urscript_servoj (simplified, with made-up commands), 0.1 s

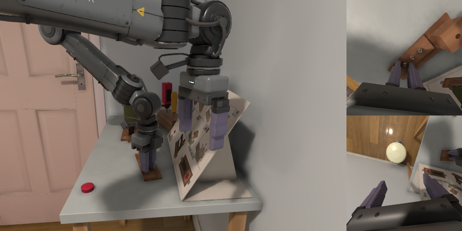R joints -31 2 -3 120 6 -89 -2, 253 -240 239, 0 0 -100, 0 100 0, 94. L joints 0 3 -49 60 -4 -58 -16, 251 19 29, 0 0 -100, 93 37 0, 21. Torso joints 731. Base. Camera -11 -576 414, 49 82 -31, 86 -51 2
right: servoj([-0.5387, 0.0293, -0.0526, 2.0898, 0.0962, -1.5502, -0.0362])
right: rq_move(0)
left: servoj([0.0015, 0.0474, -0.8630, 1.0522, -0.0641, -1.0167, -0.2744])
left: rq_move(198)
set_torso([0.731])
set_base([0.000, 0.000, 0.0000])

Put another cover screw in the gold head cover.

left: rq_move(255)
set_base([0.000, 0.000, -0.0001])
